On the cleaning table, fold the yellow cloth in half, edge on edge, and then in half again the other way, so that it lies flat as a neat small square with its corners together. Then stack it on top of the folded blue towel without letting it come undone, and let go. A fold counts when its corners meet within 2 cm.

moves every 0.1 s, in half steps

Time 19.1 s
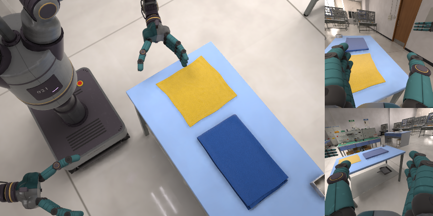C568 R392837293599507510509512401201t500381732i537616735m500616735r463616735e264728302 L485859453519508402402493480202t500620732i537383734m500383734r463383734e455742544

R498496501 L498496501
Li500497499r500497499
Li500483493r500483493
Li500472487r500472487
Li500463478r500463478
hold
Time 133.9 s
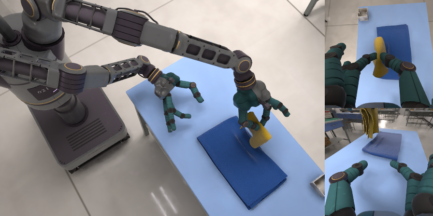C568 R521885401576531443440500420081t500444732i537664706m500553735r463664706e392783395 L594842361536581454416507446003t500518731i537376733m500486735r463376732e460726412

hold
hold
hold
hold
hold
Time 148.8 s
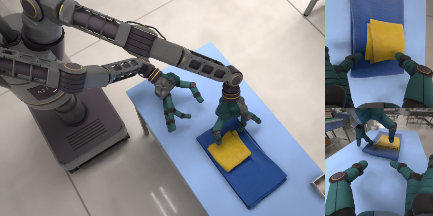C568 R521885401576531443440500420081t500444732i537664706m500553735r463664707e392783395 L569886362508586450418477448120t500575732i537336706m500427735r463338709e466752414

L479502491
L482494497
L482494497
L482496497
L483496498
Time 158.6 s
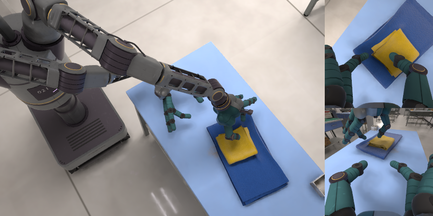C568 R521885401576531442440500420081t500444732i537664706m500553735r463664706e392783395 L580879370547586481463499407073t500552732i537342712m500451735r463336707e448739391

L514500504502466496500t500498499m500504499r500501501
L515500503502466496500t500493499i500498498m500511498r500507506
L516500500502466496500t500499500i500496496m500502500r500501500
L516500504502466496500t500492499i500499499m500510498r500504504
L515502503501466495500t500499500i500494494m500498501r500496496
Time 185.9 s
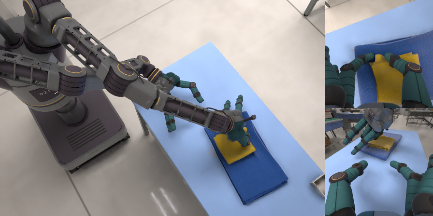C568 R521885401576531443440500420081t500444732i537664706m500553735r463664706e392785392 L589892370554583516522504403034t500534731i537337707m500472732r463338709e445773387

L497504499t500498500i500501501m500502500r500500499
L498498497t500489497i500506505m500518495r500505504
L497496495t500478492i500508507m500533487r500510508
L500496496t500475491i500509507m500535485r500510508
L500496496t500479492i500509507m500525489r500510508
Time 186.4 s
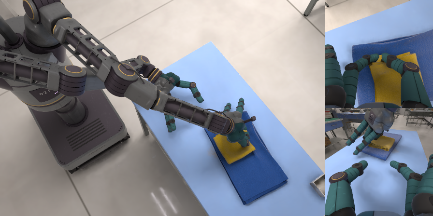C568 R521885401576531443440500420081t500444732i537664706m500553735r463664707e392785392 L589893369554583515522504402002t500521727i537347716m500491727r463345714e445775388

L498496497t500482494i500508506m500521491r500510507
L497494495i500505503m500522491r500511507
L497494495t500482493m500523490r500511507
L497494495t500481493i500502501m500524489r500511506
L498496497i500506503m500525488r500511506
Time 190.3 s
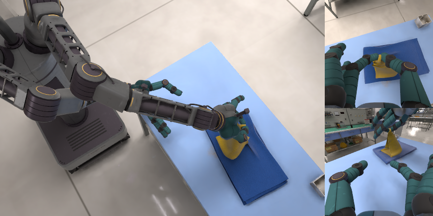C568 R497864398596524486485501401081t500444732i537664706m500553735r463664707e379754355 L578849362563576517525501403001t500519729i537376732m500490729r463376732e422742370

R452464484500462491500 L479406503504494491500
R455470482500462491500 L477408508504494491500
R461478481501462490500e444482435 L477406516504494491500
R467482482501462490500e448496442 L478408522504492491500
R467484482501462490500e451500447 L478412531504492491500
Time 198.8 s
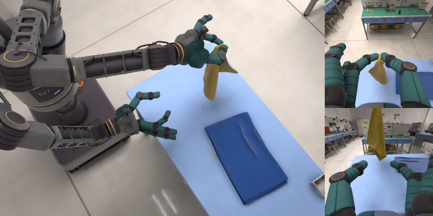C568 R481854392588509546547500411081t500444732i537664706m500553735r463664707e356747328 L548783428574550544551500414001t500519730i537376732m500490730r463376732e378709364

hold
hold
hold
hold
hold
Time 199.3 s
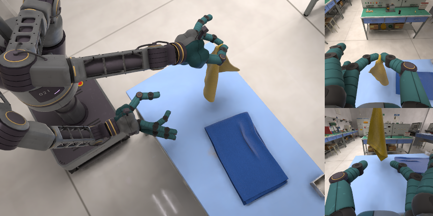C568 R481854392588509546547500411081t500444732i537664706m500553735r463664707e356747328 L548783428574550544551500414001t500519730i537376732m500490730r463376732e378709364

hold
hold
hold
hold
hold
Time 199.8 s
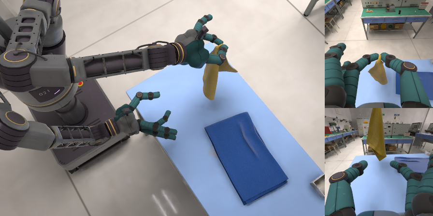C568 R481854392588509546547500411081t500444732i537664706m500553735r463664707e356747328 L548783428574550544551500414001t500519730i537376732m500490730r463376732e378709364

hold
hold
hold
hold
hold
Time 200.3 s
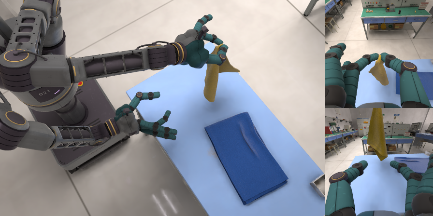C568 R481854392588509546547500411081t500444732i537664706m500553735r463664707e356747328 L548783428574550544551500414001t500519730i537376732m500490730r463376732e378709364

hold
hold
hold
hold
hold
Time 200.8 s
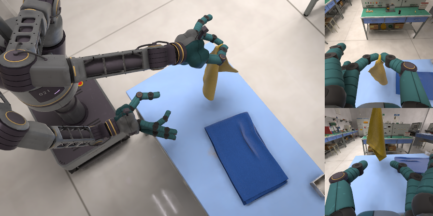C568 R481854392588509546547500411081t500444732i537664706m500553735r463664707e356747328 L548783428574550544551500414001t500519730i537376732m500490730r463376732e378709364

hold
hold
hold
hold
hold
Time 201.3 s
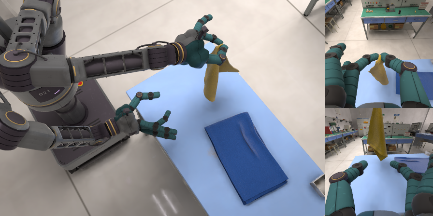C568 R481854392588509546547500411081t500444732i537664706m500553735r463664707e356747328 L548783428574550544551500414001t500519730i537376732m500490730r463376732e378709364

hold
hold
hold
hold
hold
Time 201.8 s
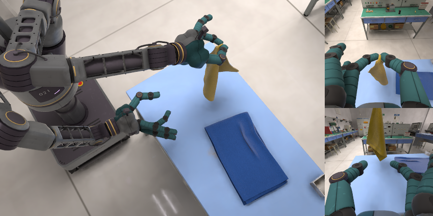C568 R481854392588509546547500411081t500444732i537664706m500553735r463664707e356747328 L548783428574550544551500414001t500519730i537376732m500490730r463376732e378709364

hold
hold
hold
hold
hold
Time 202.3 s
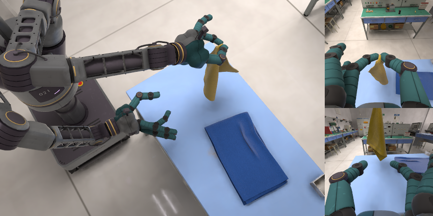C568 R481854392588509546547500411081t500444732i537664706m500553735r463664707e356747328 L548783428574550544551500414001t500519730i537376732m500490730r463376732e378709364

hold
hold
hold
hold
hold
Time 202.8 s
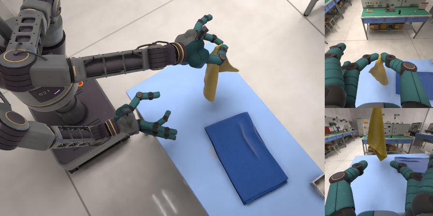C568 R481854392588509546547500411081t500444732i537664706m500553735r463664707e356747328 L548783428574550544551500414001t500519730i537376732m500490730r463376732e378709364

L497496499
L498500497499502498500
L500504491499506498500
L501508486500508500500
L503510482500510500500e507500500
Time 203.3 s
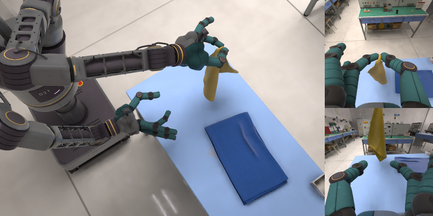C568 R481854392588509546547500411081t500444732i537664706m500553735r463664707e356747328 L549785425576550541547500412001t500519730i537376732m500490730r463376732e379708365

L506512478500512500500e508498502
L506514474500514500500e510492506
L508512470499514498500
L509508467499516498500
L510508465498516501500
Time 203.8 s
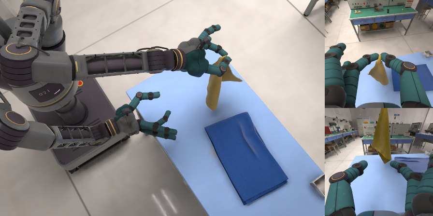C568 R481854392588509546547500411081t500444732i537664706m500553735r463664707e356747328 L552790417581549531536501407001t500519730i537376732m500490730r463376732e380705367

L510504465498516501500
L511498466499516498500
L512494468499514498500
L512488472497512499500e527456535
L510484478497510499500e527452540
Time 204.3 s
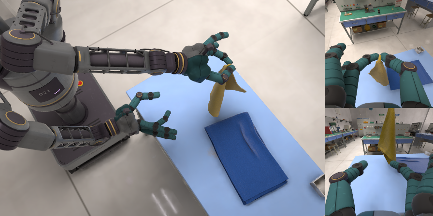C568 R481854392588509546546500411081t500444732i537664706m500553735r463664707e356747328 L556790408585548522525500403001t500519730i537376732m500490730r463376732e384696373

L506478487498508501500e524456537
L503476494e516468528
L501476497e513476523
L498480501e510484517
L497480502499500498500e510484517
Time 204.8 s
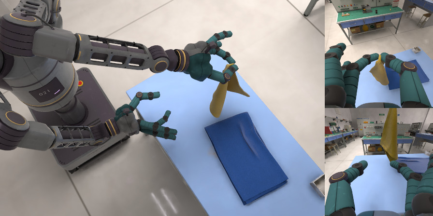C568 R481854392588509546547500411081t500444732i537664706m500553735r463664707e356748328 L558786407585549520523500403001t500519730i537376732m500490730r463376732e387687380

L498480504e516474528
L497484506e522464538
L495486507500498500500e529460546
L493486508e530460552
L492486509500498500500e531462554
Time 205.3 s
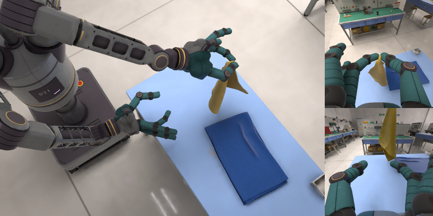C568 R481854392588509546547500412081t500444732i537664706m500553735r463664707e356747328 L557782408585548521524500403001t500519730i537376732m500490730r463376732e391676392

L492486509500498500500e533464557
L492484509498496501500e530466557
L490484510498496501500e530470557
L489482513499496498500e529472555
L487484517499496498500e528476553
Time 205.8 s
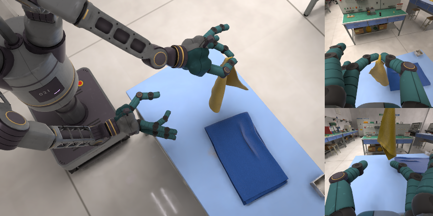C568 R481854392588509546547500411081t500444732i537664706m500553735r463664707e356747328 L555779411585547525528500404001t500519730i537376732m500490730r463376732e398666408

L485484518498496501500e526480550
L485484518498494501500e521482545
L482482517500494500500e521486541
L480484518500494500500e519488537
L480484521499494498500e516492532
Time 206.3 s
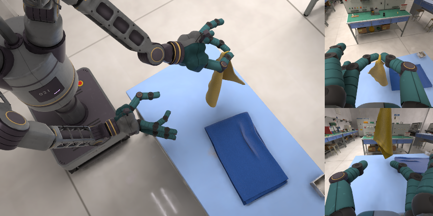C568 R481854392588509546547500412081t500444732i537664706m500553735r463664707e356747328 L552776416583547529533500405001t500519730i537376732m500490730r463376732e402660422

L480486521499494498500e513494527
L479488519500494500500e510496522
L480488514500494500500m500529485e509498516
L482490513500494500500e508500509
L485492511e506502503
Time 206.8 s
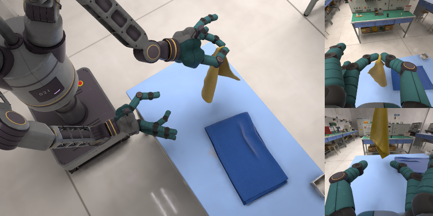C568 R481854392588509546547500412081t500444732i537664706m500553735r463664707e356748328 L547774421582547533538500407001t500519730i537376732m500490730r463376732e403657431

L489492509e506504499
L493494504500498500500e506504494
Le506506490
hold
hold
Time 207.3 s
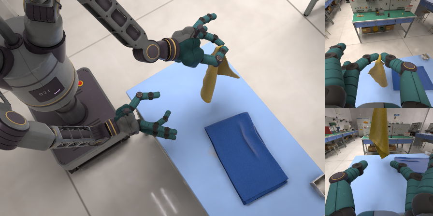C568 R481854392588509546547500411081t500444732i537664706m500553735r463664707e356748328 L546774421581547534539500408001t500519730i537376732m500490730r463376732e403656432

hold
hold
hold
hold
hold
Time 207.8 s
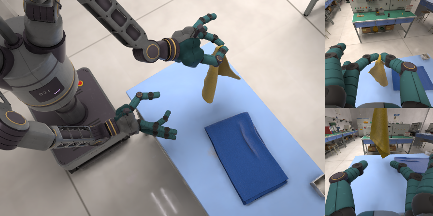C568 R481854392588509546547500411081t500444732i537664706m500553735r463664707e356747328 L546774421581547534539500408001t500519730i537376732m500490730r463376732e403656432

hold
hold
hold
hold
hold
hold
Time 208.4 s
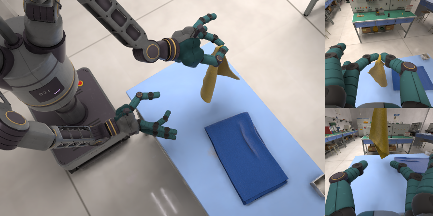C568 R481854392588509546547500411081t500444732i537664706m500553735r463664707e356747328 L546774421581547534539500408001t500519730i537376732m500490730r463376732e403656432

hold
hold
hold
hold
hold
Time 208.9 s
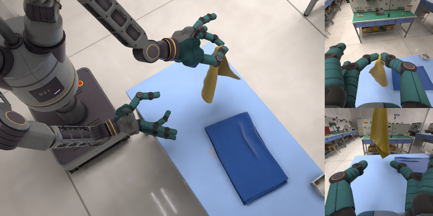C568 R481854392588509546547500411081t500444732i537664706m500553735r463664707e356747328 L546774421581547534539500408001t500519730i537376732m500490730r463376732e403656432

hold
hold
hold
hold
hold
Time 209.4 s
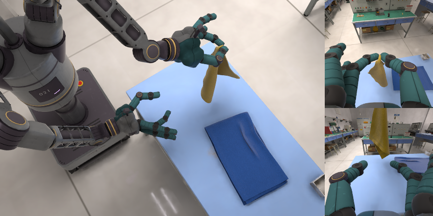C568 R481854392588509546547500411081t500444732i537664706m500553735r463664707e356747328 L546774421581547534539500408001t500519730i537376732m500490730r463376732e403656432

hold
hold
hold
hold
hold
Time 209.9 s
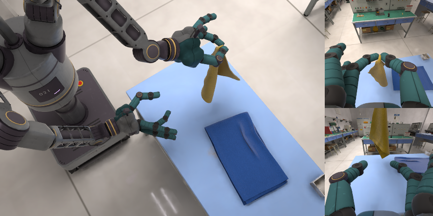C568 R481854392588509546547500411081t500444732i537664706m500553735r463664707e356747328 L546774421581547534539500408001t500519730i537376732m500490730r463376732e403656432

hold
hold
hold
hold
hold
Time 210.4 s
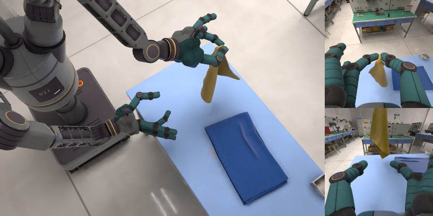C568 R481854392588509546547500411081t500444732i537664706m500553735r463664707e356747328 L546774421581547534539500408001t500519730i537376732m500490730r463376732e403656432

hold
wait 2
R497496502
R497496506500504500500 L494496501500494500500
R496498514500506500500 L492498502500488500500
R496498521500510500500 L493500500500482500500
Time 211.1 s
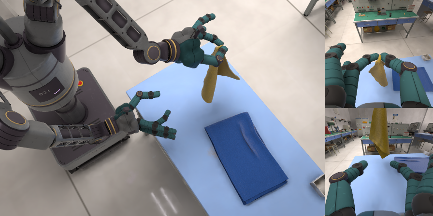C568 R481854393589509544545500410081t500444732i537664706m500553735r463664707e356748328 L545774422580548537542500409001t500519730i537376732m500490730r463376732e403657430

R499498526501512502500 L491504500498478501500
R498498533501514502500 L490504499497472499500
R498498540501516502500 L488506500496468500500
R495498544501520502500 L488508500497466502500
R497498550501522502500 L488508500497464502500t500478490
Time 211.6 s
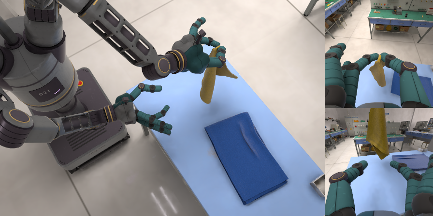C568 R481855401595510531531501405081t500444732i537664706m500553735r463664707e359750331 L543777422567550556565498424001t500518730i537376732m500489730r463376732e408665418

R498500554500524500500 L488508500498464501500
R498500554500524500500e542530541 L488508502498466501500
R498502554501524502500e546532548 L489510501497466502500
R498500554501524502500 L489508504497466502500
R500498553501524502500 L490506503498466501500t500478490m500530484
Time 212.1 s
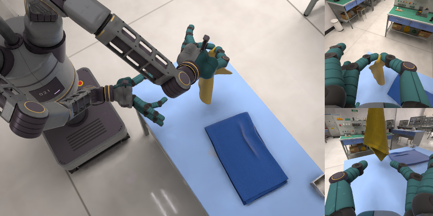C568 R482856414599513509509501400081t500444732i537664706m500553735r463664707e370757342 L540780422544553573586498450001t500518730i537376732m500489731r463376732e417677407

R498502552501524502500 L490510503498466501500
R498500554500524500500 L490508503498464501500m500531484
R498498554500524500500 L490508506498464501500
R500498553501524502500 L491508508498466501500
R501498550501524502500 L490508506498468501500
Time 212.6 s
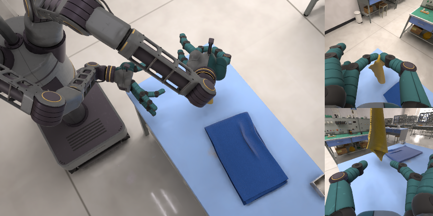C568 R481858426598515489489500401081t500444732i537664706m500553735r463664707e380769357 L537783423519556581597499478000t500517730i537376732m500489731r463376732e430693401

R499500547500522500500 L491508505498472501500
R499500542500518500500 L491510505498476501500e547556505
R499498535500516500500 L490514506499482498500e541546507
R498498529502512499500 L490516506501486497500e531540501
R497498523502510499500 L489518504502490499500
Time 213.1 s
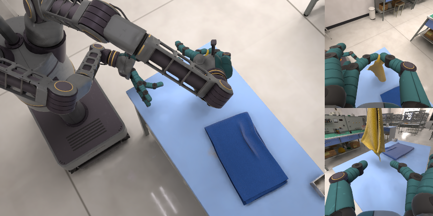C568 R482859436594518471471500404081t500444732i537664706m500553735r463664707e387779372 L534788423500558582600500500000t500517729i537376732m500488731r463376732e440704402

R498496517499506498500 L490516503500494500500m500532483
L493510504500496500500
R498496504500500500500
hold
hold
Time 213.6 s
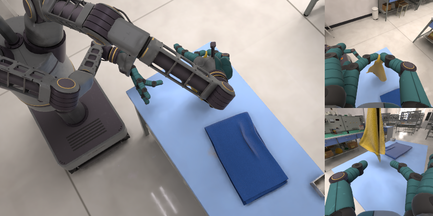C568 R481859439593518467467500406081t500444732i537664706m500553735r463664707e388781376 L533792424496557582600500505000t500517729i537376732m500488731r463376732e442707402

hold
L497496502
hold
hold
hold
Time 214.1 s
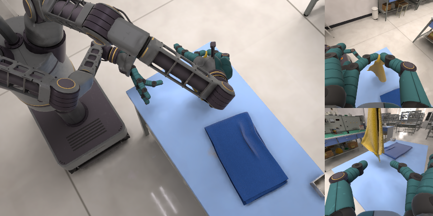C568 R481859439593518467467500406081t500444732i537664706m500553735r463664707e388781375 L533792424496557582600500505000t500517729i537376732m500488731r463376732e442707402

hold
hold
hold
hold
hold
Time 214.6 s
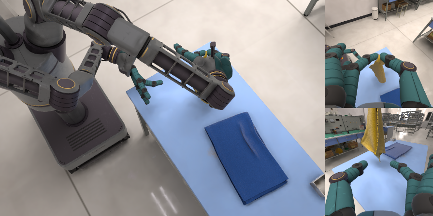C568 R481859439593518467467500406081t500444732i537664706m500553735r463664707e388781375 L533792424496557582600500505000t500517729i537376732m500488731r463376732e442707402

hold
hold
hold
hold
hold
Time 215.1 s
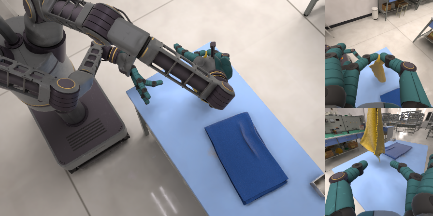C568 R481859439593518467467500406081t500444732i537664706m500553735r463664707e388781375 L533792424496557582600500505000t500517729i537376732m500488731r463376732e442707402

hold
hold
hold
hold
hold
